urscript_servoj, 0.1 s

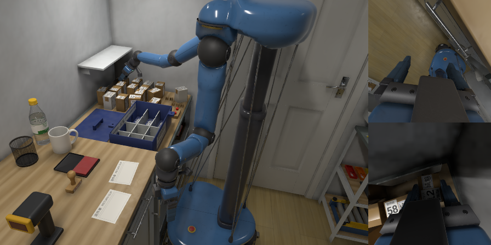R joints 25 45 40 13 -51 -23, 752 -480 903, 58 -8 -81, -12 -99 1, 55. L joints 75 -6 119 0 -113 -40, 160 510 880, 0 0 -100, 56 -83 0, 94. Torso joints 714. Base. Camera 11 1117 1639, 14 -83 -53, -98 -21 6
servoj([0.4285, 0.7885, 0.6963, 0.2235, -0.8913, -0.3953]) # right
rq_move(106) # right
servoj([1.3051, -0.1056, 2.0793, -0.0020, -1.9755, -0.7065]) # left
rq_move(0) # left
set_torso([0.714])
set_base([0.000, 0.000, 0.0000])

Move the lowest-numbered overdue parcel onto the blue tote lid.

servoj([0.4281, 0.7790, 0.7263, 0.2196, -0.9113, -0.3892]) # right
rq_move(113) # right
set_base([0.000, 0.000, 0.0001])
